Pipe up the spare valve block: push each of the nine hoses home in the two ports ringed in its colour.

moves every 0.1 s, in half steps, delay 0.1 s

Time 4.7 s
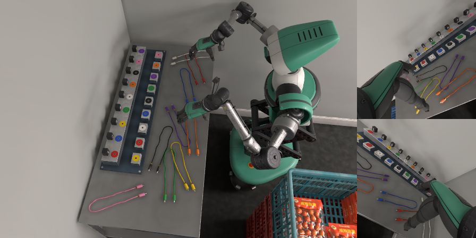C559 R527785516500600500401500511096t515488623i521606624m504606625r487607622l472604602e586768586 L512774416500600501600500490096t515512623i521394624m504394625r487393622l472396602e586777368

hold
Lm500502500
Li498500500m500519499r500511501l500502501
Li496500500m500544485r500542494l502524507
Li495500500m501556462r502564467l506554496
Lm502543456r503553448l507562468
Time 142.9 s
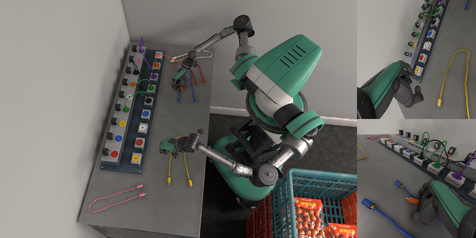C559 R497854517513588455405499469006t517532607i518562608m506543574r490540566l478539560e587778570 L484809388483597481576501435011t518472606i518435608m506456574r490460566l478461560e583787353

hold
Rt500497500i500494499
Ri501494499
Ri501494499
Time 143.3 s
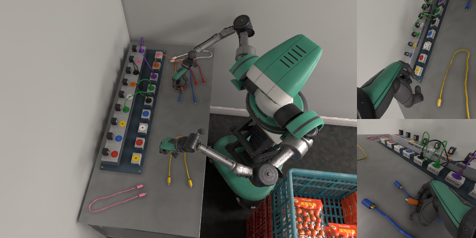C559 R497854517513588455405499469007t518528607i519557609m506543574r490540566l478539560e587778570 L484809388483597481576501435011t518472606i518435608m506456574r490460566l478461560e583787353

Ri501494499
Ri501493498
Rt501509496i502491494m500500499r500500499l500500499
Rt502521490i504481485m500500497r500500497l501500497
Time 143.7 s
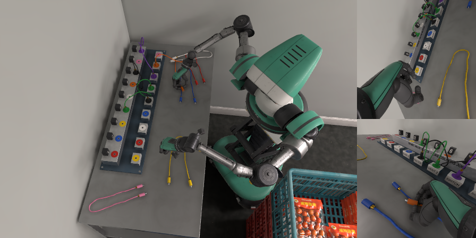C559 R497854517513588455405499469004t519530606i520555610m506543573r490540566l478539559e587778570 L484809388483597481576501435011t518472606i518435608m506456574r490460566l478461560e583787353

Rt503530482i506474475
Rt503529481i506472473m500500497r500500497
R500494500m500500497r500500497l501500498
R501486502t502528481m500500497l501500498
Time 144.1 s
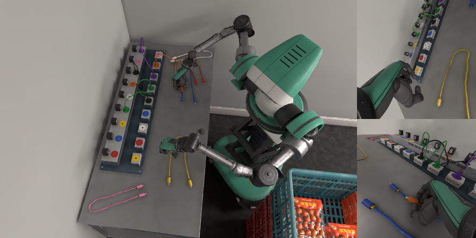C559 R497853517513588455405499469001t520534606i518556610m506543569r490540562l479539556e587778570 L484809388483597481576501435011t518472606i518435608m506456574r490460566l478461560e583787353

R501472502i508470473m500500497r500500497l500500498
R500464500t502527480m500500497r500500497l500500498
R500472500
Ri508469472m500500497r500501497l500501498
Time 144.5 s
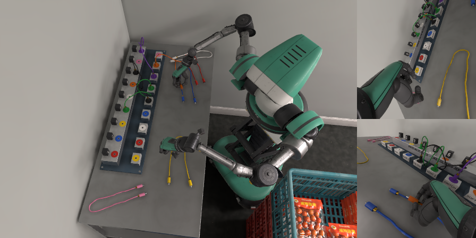C559 R497847517513588455405499469000t520535606i518557610m506543566r490540559l479539554e589776569 L484809388483597481576501435011t518472606i518435608m506456574r490460566l478461560e583787353

hold
hold
Rm500501498r500501499l500501499
hold
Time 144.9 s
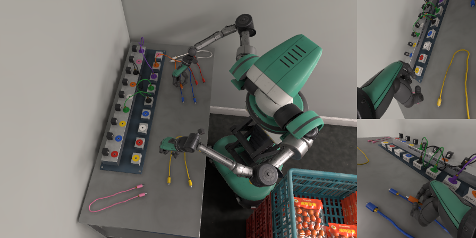C559 R497847517513588455405499469001t519535606i518557610m506544563r490542557l478541552e589776569 L484809388483597481576501435011t518472606i518435608m506456574r490460566l478461560e583787353

hold
Rt501520488i505476483
Rt500506497i501492496
Rt500499500i500501500m500500501
Rt500499499
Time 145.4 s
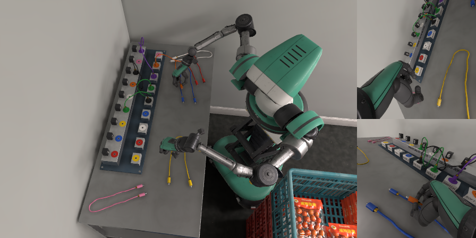C559 R497847517513588455405499469002t519534606i518558611m506544563r490542557l478541552e589777569 L484809388483597481576501435011t518472606i518435608m506456574r490460566l478461560e583787353

Rt500498500i500501499
Rt500497500i500501499
Rt500493501i499507498m500499502r500499502l500500502
Rt498488500i499513497m500499505r500498503l501498503
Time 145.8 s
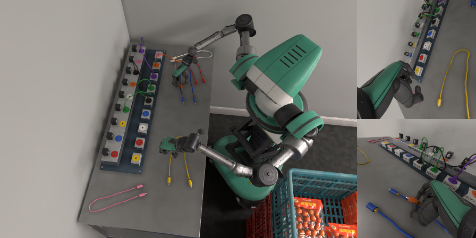C559 R497847517513588455405499469007t519530607i518561610m506544564r490541557l478541552e589777569 L484809388483597481576501435011t518472606i518435608m506456574r490460566l478461560e583787353

Rt498490501i499511498m500499507r500499506l501498505
Rt498497499i500505499m500500506r500500504
Rm500500505r500499503l500500504
Ri500499500m500500504r500500502
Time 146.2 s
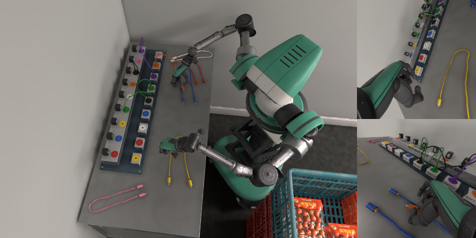C559 R497847517513588455405499469020t517523606i517571608m506543571r491540563l479539557e589777569 L484809388483597481576501435011t518472606i518435608m506456574r490460566l478461560e583787353

Rr500500502l500500502
hold
Rr500500502l500500501
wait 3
R502476499500498500500t500503500i500497500
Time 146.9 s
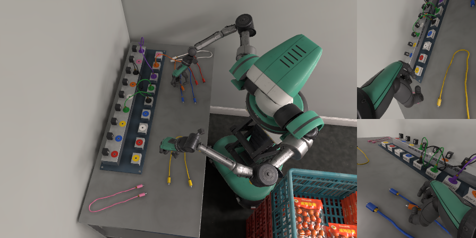C559 R497847517513588455405499469018t517523606i517571608m506543574r491540566l478539559e589777569 L484809388483597481576501435011t518472606i518435608m506456574r490460566l478461560e583787353

R503462501500496500500t500504500i500495500
R506488506500492500500
R508524510500488500500i500497499
R507536508499488498500t501511496i502489495m500500498r499501498l500500498
